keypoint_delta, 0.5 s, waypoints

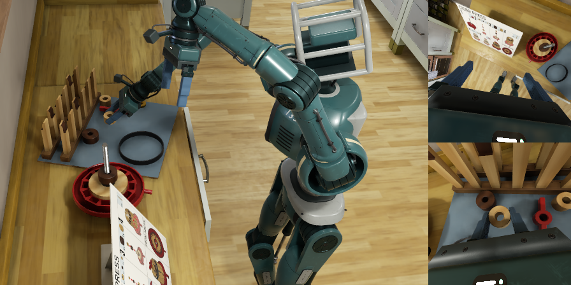R -286 1239 1484, -70 70 -10, -15 0 99, 42. L -42 766 1019, -13 94 -32, -36 26 90, 110. Base. Camera 2239, 5 67 74, 100 -7 0

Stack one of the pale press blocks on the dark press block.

R535386370517502482501503458 L500500499500500501500500501
